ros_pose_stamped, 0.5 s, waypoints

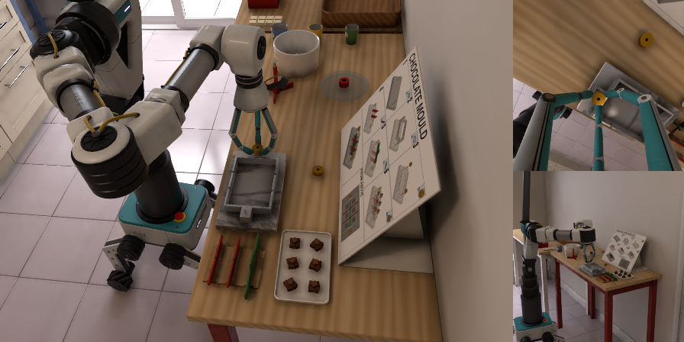R 450 -134 59, 0 0 -100, 16 -99 0, 24, tips 0 -19 199, 16 10 199, -16 9 200. Base. Camera 723 -892 847, -24 63 -74, 96 26 -8
pose: {position: {x: 0.4502, y: -0.1342, z: 0.0594}, orientation: {x: -0.997, y: -0.080, z: -0.001, w: 0.000}}
gripper: {position: 0.0245}
thumb: {thumb_x: 0.0000, thumb_y: -0.0188, thumb_z: 0.1989}
index: {index_x: 0.0161, index_y: 0.0099, index_z: 0.1995}
middle: {middle_x: -0.0156, middle_y: 0.0093, middle_z: 0.1998}
base: {forward: 0.0000, left: 0.0000, turn_left: 0.000}

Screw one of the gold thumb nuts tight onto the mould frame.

pose: {position: {x: 0.4502, y: -0.1343, z: 0.0589}, orientation: {x: -0.856, y: -0.517, z: 0.000, w: 0.002}}
gripper: {position: 0.0299}
thumb: {thumb_x: 0.0000, thumb_y: -0.0221, thumb_z: 0.1989}
index: {index_x: 0.0185, index_y: 0.0108, index_z: 0.1983}
middle: {middle_x: -0.0191, middle_y: 0.0113, middle_z: 0.1989}
base: {forward: 0.0000, left: 0.0001, turn_left: 0.000}
